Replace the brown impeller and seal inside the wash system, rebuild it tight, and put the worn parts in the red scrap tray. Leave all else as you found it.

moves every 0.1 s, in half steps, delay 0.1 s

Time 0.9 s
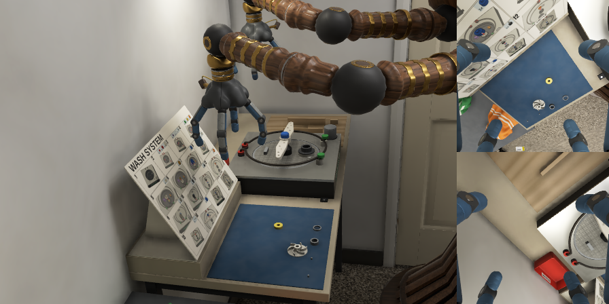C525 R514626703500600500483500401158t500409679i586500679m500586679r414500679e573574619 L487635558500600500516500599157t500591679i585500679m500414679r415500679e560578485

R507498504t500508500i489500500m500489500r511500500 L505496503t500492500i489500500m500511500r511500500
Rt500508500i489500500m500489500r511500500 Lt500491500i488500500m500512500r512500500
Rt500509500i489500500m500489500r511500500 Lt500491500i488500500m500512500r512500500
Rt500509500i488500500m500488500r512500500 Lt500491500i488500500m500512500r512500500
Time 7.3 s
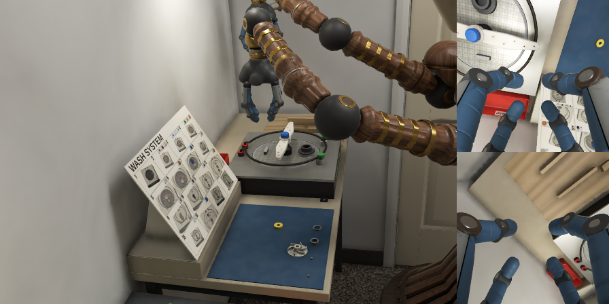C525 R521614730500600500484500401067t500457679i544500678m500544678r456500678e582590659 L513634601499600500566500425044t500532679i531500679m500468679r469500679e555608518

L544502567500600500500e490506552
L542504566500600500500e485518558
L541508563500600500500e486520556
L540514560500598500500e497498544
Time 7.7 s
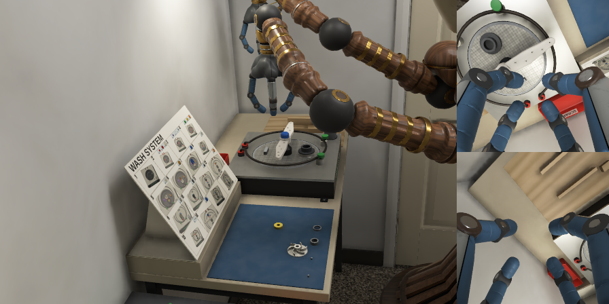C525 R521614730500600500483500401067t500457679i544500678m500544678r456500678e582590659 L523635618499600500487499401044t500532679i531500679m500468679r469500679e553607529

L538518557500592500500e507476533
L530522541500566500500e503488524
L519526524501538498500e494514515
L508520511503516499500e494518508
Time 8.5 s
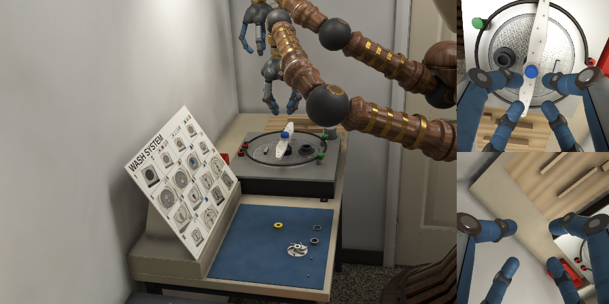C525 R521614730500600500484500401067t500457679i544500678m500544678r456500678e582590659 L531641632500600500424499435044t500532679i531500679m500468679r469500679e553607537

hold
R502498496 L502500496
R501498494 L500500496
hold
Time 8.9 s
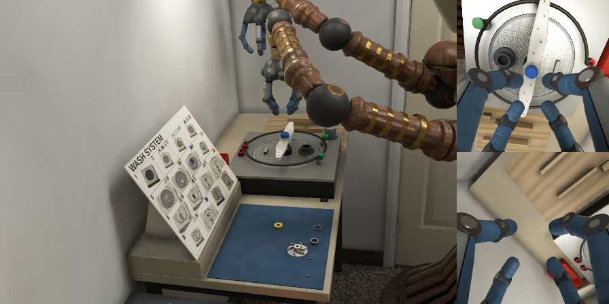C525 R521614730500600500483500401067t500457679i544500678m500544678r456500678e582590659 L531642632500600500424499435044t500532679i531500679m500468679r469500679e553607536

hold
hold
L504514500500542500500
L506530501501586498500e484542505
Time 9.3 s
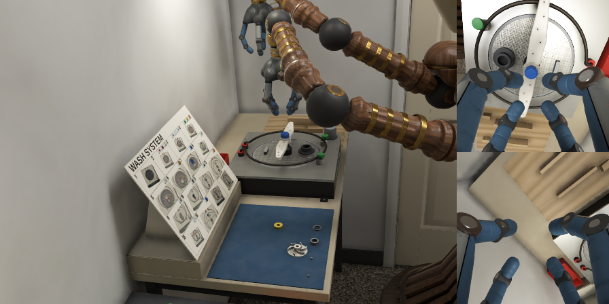C525 R521614730500600500483500401067t500457679i544500678m500544678r456500678e582590658 L531642631499600500422499438044t500532679i531500679m500468679r469500679e553607536

L507538504501598498500e483546507
L505536503500598500500e485544508
L506534501500598500500e486544504
L506534501502594501500e487542502
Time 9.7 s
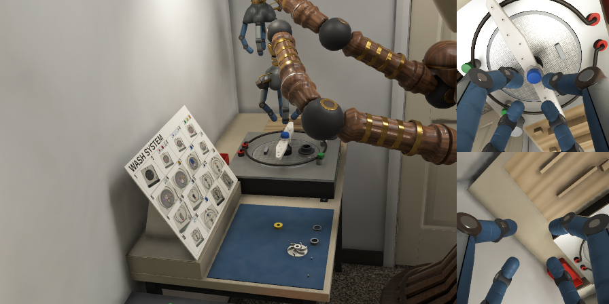C525 R521614730500600500484500401067t500457679i544500678m500544678r456500678e582589658 L531650632500600500400500508044t500532679i531500679m500468679r469500679e550616537

L504534500502574501500e495520493
L503534499499550502500e504490484
L504522497500526500500e505482491
L504506497500508500500
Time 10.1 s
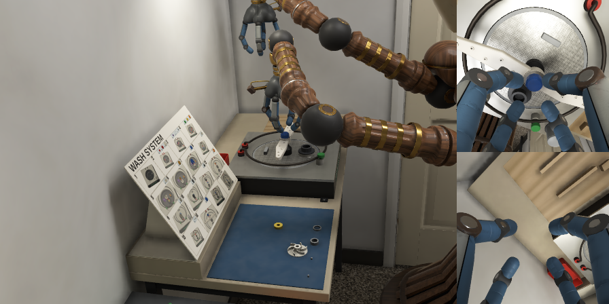C525 R521614730500600500484500401067t500457679i544500678m500544678r456500678e582590658 L532658633500600499416500555044t500532679i531500679m500468679r469500679e549619535

hold
L501498498502500501500
hold
hold
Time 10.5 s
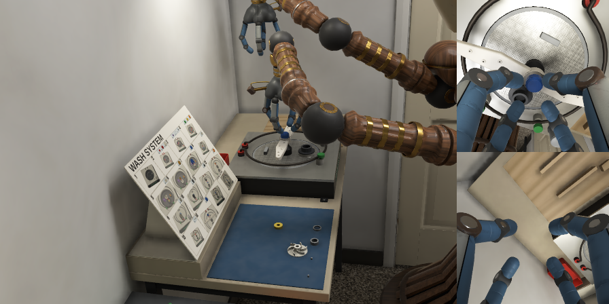C525 R521614730500600500484500401067t500457679i544500678m500544678r456500678e582589658 L532658633500600500417500556044t500532679i531500679m500468679r469500679e549618534

L502500501e501498503
L501504503e503490504
L500506500e504486502
L501508498e504488497
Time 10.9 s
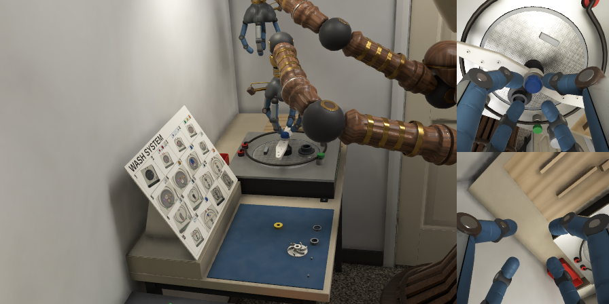C525 R521614730500600500484500401067t500457679i544500678m500544678r456500678e582589658 L532659633500600500417500556044t500532679i531500679m500468679r469500679e550616534

L503508499e501496498
L503508499
L501508498
L501510498
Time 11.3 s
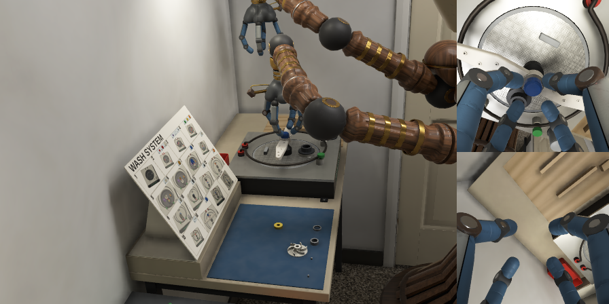C525 R521614730500600500483500401067t500457679i544500678m500544678r456500678e582589658 L532661633500600500417500556044t500532679i531500679m500468679r469500679e550614533

L503510499
L504510497
L504508497
L501508498
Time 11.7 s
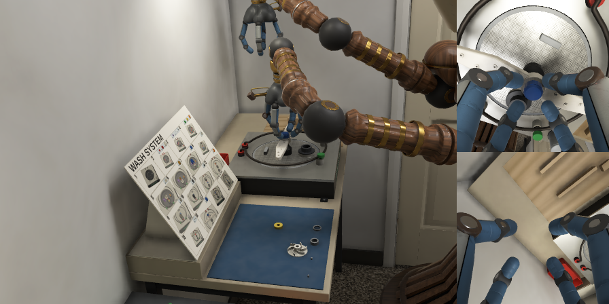C525 R521614730500600500484500401067t500457679i544500678m500544678r456500678e582589658 L532663633500600500417500556044t500532679i531500679m500468679r469500679e550616533

L501508498
L503508499
L503508499
L503510499
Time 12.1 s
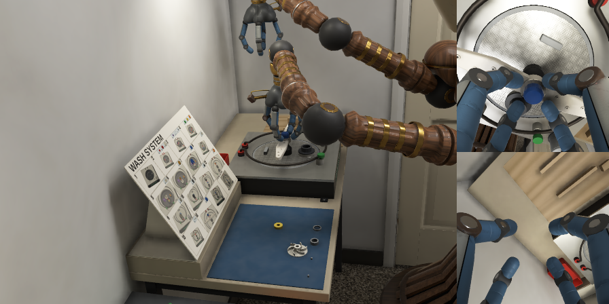C525 R521614730500600500484500401067t500457679i544500678m500544678r456500678e582589658 L532665633500600500417500556044t500532679i531500679m500468679r469500679e549617533

L503498499
L501498498
hold
hold
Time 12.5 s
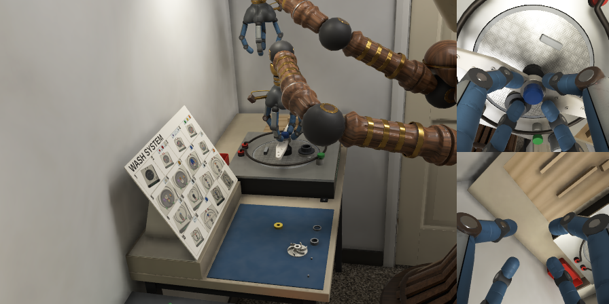C525 R521614730500600500484500401067t500457679i544500678m500544678r456500678e582589658 L532666633500600500417500556044t500532679i531500679m500468679r468500679e549618533

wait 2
L503494499500498500500t500498500i499500500m500502500r501500500
L503490499t500495500i495500500m500505500r505500500
L501492498500496500500t500495500m500505500
L501496498500494500500t500495500i495500500m500505500r505500500
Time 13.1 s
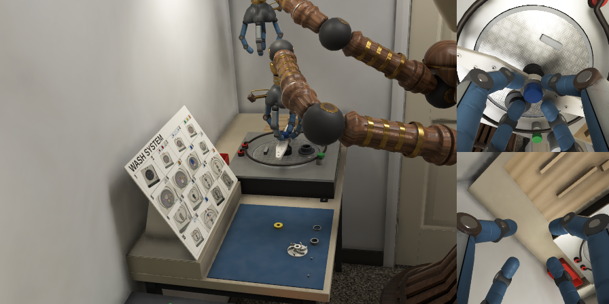C525 R521614730500600500484500401067t500457679i544500678m500544678r456500678e582589658 L532665633500600500417500555040t500529679i530500679m500470679r470500679e549617533

L501498498500492500500t500495500i495500500m500505500r505500500
L503498499500490500500t500495500i495500500m500505500r505500500
L503498499500480500500t500495500i495500500m500506500r505500500
L503498499500464500500t500500499i495500500m500506500r506500500e503490504
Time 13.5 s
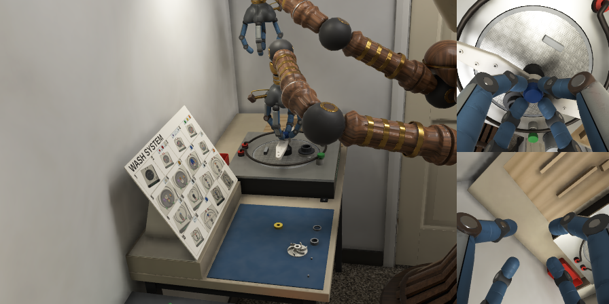C525 R521614730500600500484500401067t500457679i544500678m500544678r456500678e582589658 L532665633500600500414500550028t500523679i524500679m500476679r476500679e549617533

L503500499500438500500i499500500m500501500r503500500
L501500498500416500500t500492496i489499494m499510494r510501495e505482498
L501500498500406500500t500484492i480497488m497519488r519503488
L501498498500404500500t500479490i472497483m498526484r526505483e509476500
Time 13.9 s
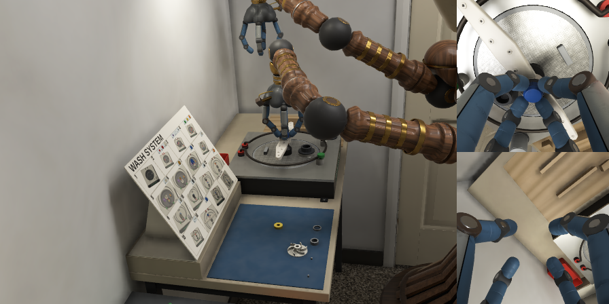C525 R521613730500600500483500401067t500457679i544500678m500544678r456500678e582589658 L532665633500600500400500499024t500522679i522502679m502479679r478496679e551614533

L501498498500402500500t500481490i474496484m496525485r525508484
L502496496500402500500i474495484r524509485e510474498
L504496497500404500500r524510485
L504496497500404500500t500482490i475496485e511474501
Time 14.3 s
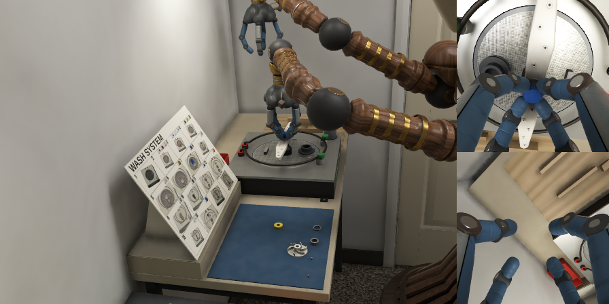C525 R521614730500600500484500401067t500457679i544500678m500544678r456500678e582589658 L531665633500600500421500439022t500521678i521501678m502480678r479496678e553607532

L502496496502404501500e513470500
L501496498502404501500
L501498498500404500500m498524486r526509484e513472505
L502498496500402500500
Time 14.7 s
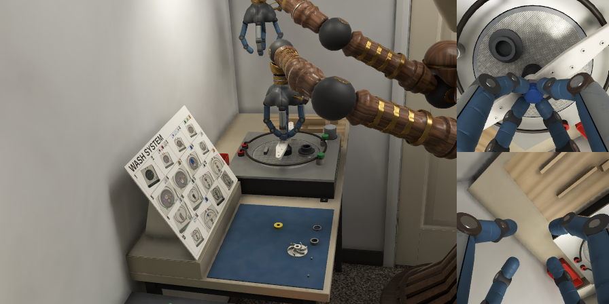C525 R521614730500600500483500401067t500457679i544500678m500544678r456500678e582589658 L531665633500600500492500400022t500521679i521500678m500480678r479497679e556601532

L502498496500400500500e516468509
L502498496501400498500
L504498497502400501500r526510484e519468508
L504498497502402501500
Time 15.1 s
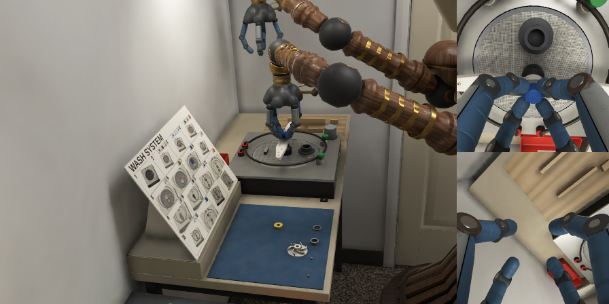C525 R521614730500600500484500401067t500457679i544500678m500544678r456500678e582589658 L531665633500600499556499417022t500521679i520500678m500480678r478498679e560593533

L504498497500406500500
L502498496501408498500i476497486r526511484e503494504
L504498497502408501500e497504501
L504498497502408501500e495508502
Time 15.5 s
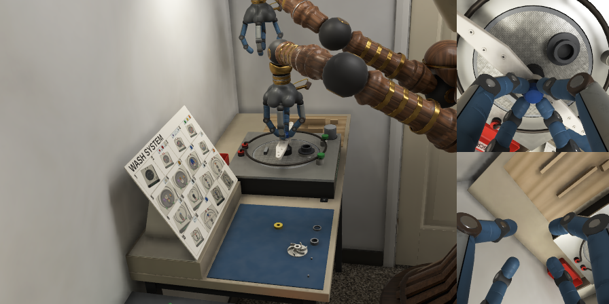C525 R521614730500600500483500401067t500457679i544500678m500544678r456500678e582589658 L531665633500600500599500484022t500521679i520500678m500480678r478499679e563587534

L504498497500408500500e495508502
L504498497500408500500e494508503
L504498497500408500500e495508502
L504498497500408500500e496508503
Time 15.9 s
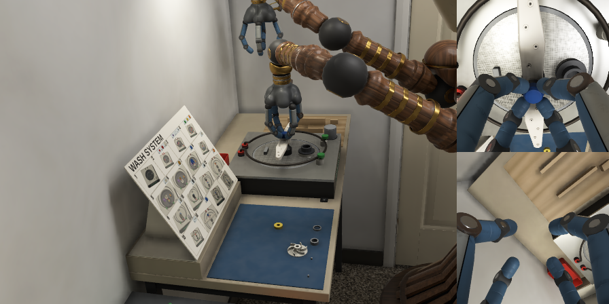C525 R521614730500600500484500401067t500457679i544500678m500544678r456500678e582589658 L531665633500600500585500552022t500521679i520500678m500480678r479499679e563587534

L504498497500410500500r527511483e496506503
L504498500500410500500e495508502
L504498500500422500500e495508502
L503498499500458500500
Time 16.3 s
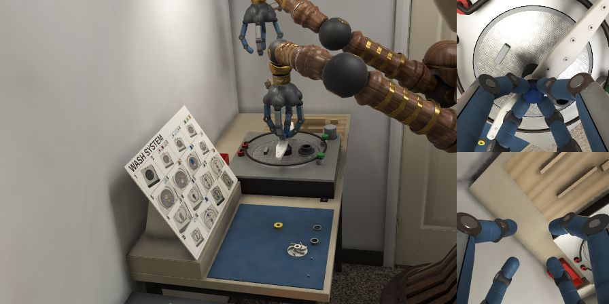C525 R521614730500600500484500401067t500457679i544500678m500544678r456500678e582589658 L531665633500600500539500592022t500521679i520500678m499480678r479501679e563587534

Li477498486m500524486r526507483
hold
hold
L505498498500504500500t500489494i486500492m500515492r517504491e491516500
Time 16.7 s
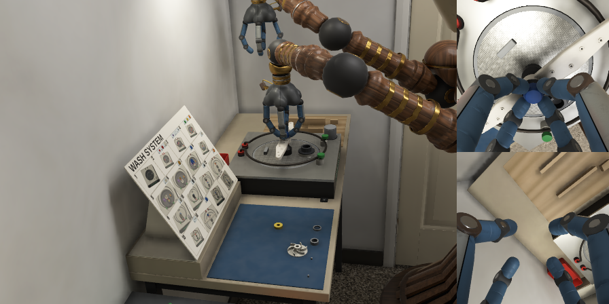C525 R521614730500600500484500401067t500457679i544500678m500544678r456500678e582589658 L531665633500600500522500598022t500521679i520499678m499480678r479502679e563587534

Lt500498499i497500499m500503499r503501499e485524499
L504498500500506500500t500501500i501500500m500499500r499500500e482526499
L504500500499510502500t500501500m499499500r499501500e482530499
L503500499500516500500t500502499i501500499m499499499r498501499e478540499
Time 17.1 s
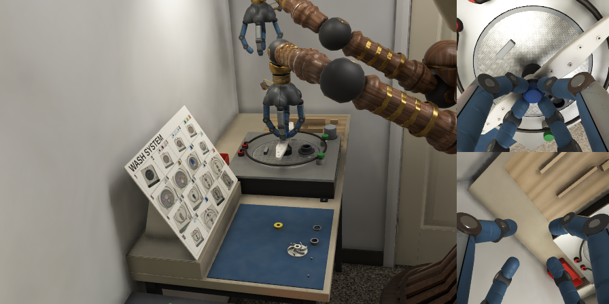C525 R521614730500600500484500401067t500457679i544500678m500544678r456500678e582589658 L531665633500600500524500597025t500523679i522499679m499478679r477501679e562590533

L503500499500528500500t500502499i502500499m499498499r498501499e474548497
L503500499500558500500t500507500i507501500m500493500r493499500
L503500499500586500500i508501500m501492500
L503498499500596500500t500504500m502493500e480542503
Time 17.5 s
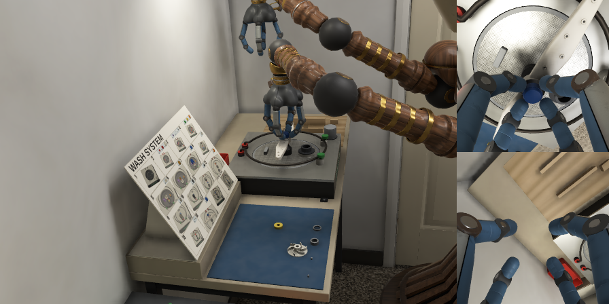C525 R521614730500600500484500401067t500457679i544500678m500544678r456500678e582589658 L532665633500600500556500583035t500528679i527499678m498473679r473502679e557598532

L503498499500596500500t500501500i503501500m501497500r498499500
L501498498499596502500i500501501m501500500e484536505
L501500498500596500500r500499500
L503500499500594500500e487530507
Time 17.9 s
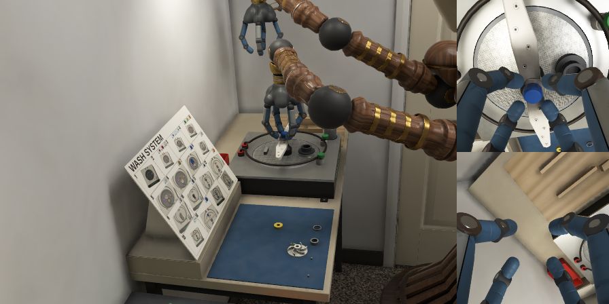C525 R521614730500600500483500401067t500457679i544500678m500544678r456500678e582589658 L531664633500600500597500523042t500530679i531500679m500469678r470500679e553606532

L501500498500590500500
L503498499499586502500e492520507
L503500499499586502500e496510507
L503498499500590500500
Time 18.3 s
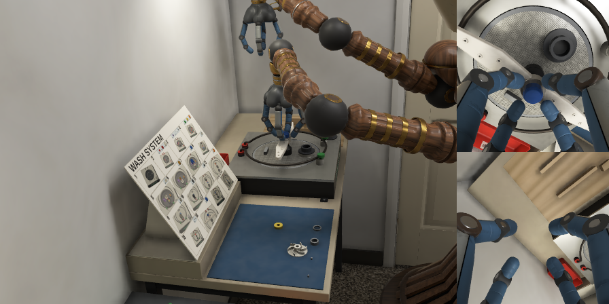C525 R521614730500600500484500401067t500457679i544500678m500544678r456500678e582589658 L531665633500600500590500456041t500530679i530500679m500470678r470500679e551612532

L503498499500594500500e492526507
L501500498500596500500
L503498499499596502500e492524507
L503498499500594500500
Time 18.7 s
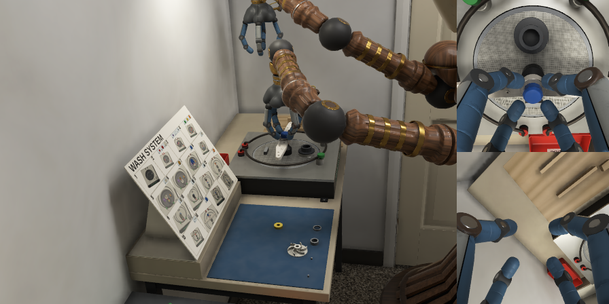C525 R521614730500600500484500401067t500457679i544500678m500544678r456500678e582590658 L531665633500600500546500411041t500530679i530500679m500470678r470500679e550616532

L503498499500594500500e493524510
L503500499499596502500
L503498499499596502500e493522512
L501498498499594502500
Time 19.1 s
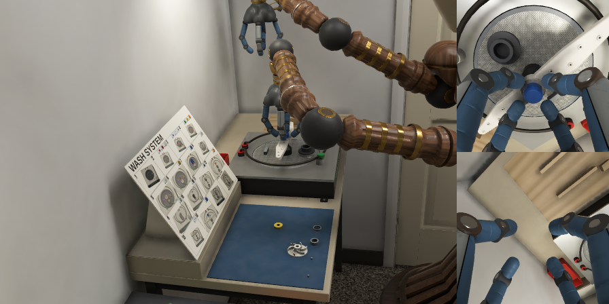C525 R521614730500600500484500401067t500457679i544500678m500544678r456500678e582589658 L531665633500600501475501403041t500530679i530500679m500470678r470500679e548621534

L501500498500594500500e494520511
L504500497500596500500
L504498497500596500500e496518507
L503498499499594502500
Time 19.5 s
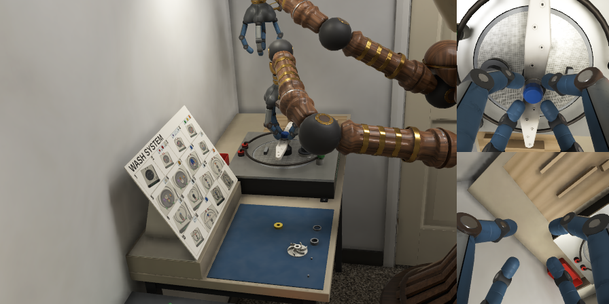C525 R521614730500600500484500401067t500457679i544500678m500544678r456500678e582589658 L532665633500600500412501453041t500530679i530500679m500470678r470500679e547625535

L503498499499594502500e496516512
L503500499500596500500
L501500498500596500500e496520507
L501500498500596500500
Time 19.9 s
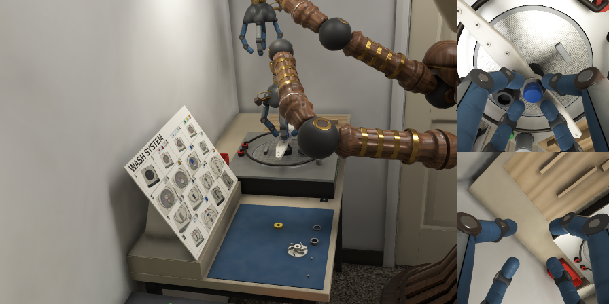C525 R521614730500600500483500401067t500457679i544500678m500544678r456500678e582589658 L532665633500600500401500515041t500530679i530500679m500470678r470500679e547629536

L503496499500582500500e499510502
L503498499502546501500
hold
hold
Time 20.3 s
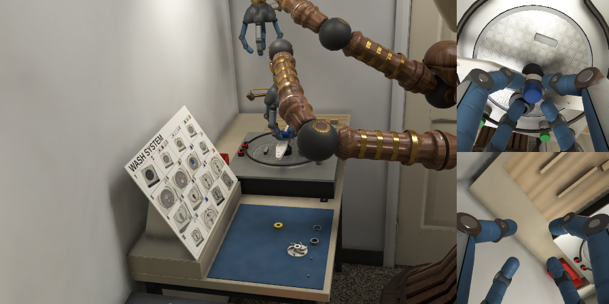C525 R521614730500600500484500401067t500457679i544500678m500544678r456500678e582589658 L532665633500600500425500566041t500530679i530500679m500470678r470500679e546631537

L501498498500496500500t500499500i498500500r501500500e501492503
Lt500495500i494500500m500504500r505500500e503482499
L504498497500494500500
L504498497500490500500t500495500i494500499m500504500r505500500
